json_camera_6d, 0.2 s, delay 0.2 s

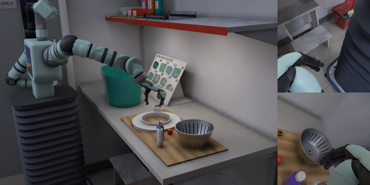R 70 49 1342, 4 95 31, 93 8 -36, 50, tips 12 8 104, 20 70 105, 6 71 105. L -594 132 2143, -28 91 -30, -87 -37 -32, 81, tips 13 10 103, 18 -89 104, 3 -90 105. Base. Camera 1501, -5 -95 -29
{"right": {"position": [0.070, 0.049, 1.342], "rotation": [0.366, -0.301, 0.881, 0.930, 0.081, -0.359], "gripper": 0.050, "thumb": [0.012, 0.008, 0.104], "index": [0.020, 0.070, 0.105], "middle": [0.006, 0.071, 0.105]}, "left": {"position": [-0.594, 0.132, 2.143], "rotation": [0.400, -0.175, -0.900, -0.873, -0.372, -0.316], "gripper": 0.081, "thumb": [0.013, 0.010, 0.103], "index": [0.018, -0.089, 0.104], "middle": [0.003, -0.090, 0.105]}, "base": [0.000, 0.000, 0.000]}

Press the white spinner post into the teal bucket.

{"right": {"position": [0.091, 0.097, 1.286], "rotation": [0.539, -0.273, 0.797, 0.841, 0.121, -0.527], "gripper": 0.050, "thumb": [0.012, 0.008, 0.104], "index": [0.020, 0.070, 0.105], "middle": [0.006, 0.071, 0.105]}, "left": {"position": [-0.594, 0.132, 2.143], "rotation": [0.400, -0.176, -0.899, -0.873, -0.372, -0.316], "gripper": 0.081, "thumb": [0.013, 0.010, 0.103], "index": [0.018, -0.089, 0.104], "middle": [0.003, -0.090, 0.105]}, "base": [0.000, 0.000, 0.000]}
